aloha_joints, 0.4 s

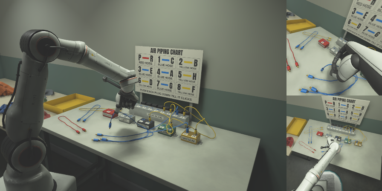R joints 31 9 110 -117 -52 140, 602 -140 136, 1 34 -94, 100 -2 0, 0, tips 25 57 155, 27 73 157, 9 64 89, -15 61 79, -31 60 72. Torso joints 471. Base. Camera -461 -540 596, 93 22 -30, 24 -97 1
[0.539, 0.165, 1.920, -2.048, -0.912, 2.439, 0.00, 0.025, 0.057, 0.155, 0.027, 0.073, 0.157, 0.009, 0.064, 0.089, -0.015, 0.061, 0.079, -0.031, 0.060, 0.072, 0.471, 0.000, 0.000, 0.000]

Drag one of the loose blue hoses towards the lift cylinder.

[0.534, 0.291, 1.910, -1.989, -0.752, 2.321, 0.00, 0.026, 0.068, 0.149, 0.028, 0.062, 0.150, 0.009, 0.064, 0.089, -0.015, 0.062, 0.079, -0.030, 0.059, 0.072, 0.471, 0.000, 0.000, 0.000]
